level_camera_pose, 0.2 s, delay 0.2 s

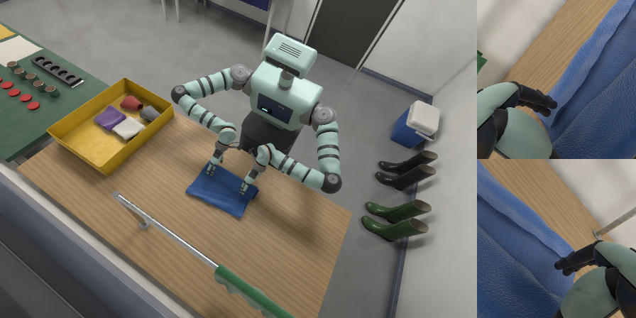R -17 977 538, -4 100 -5, -54 -6 -84, 81, tips 12 -9 103, 18 85 105, 3 88 105. L 138 976 448, -3 100 -5, 54 6 84, 81, tips 12 9 103, 18 -88 104, 4 -88 105. Base. Camera 1832, 8 85 52, 100 -10 0
R496744385496600495446494416081t500500500i500500500m500500500 L535744362497600495554506584081t500500500i500500500m500500500 B500500500

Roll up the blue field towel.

R496750385i500503499 L535750362497600494554506584081i500501500
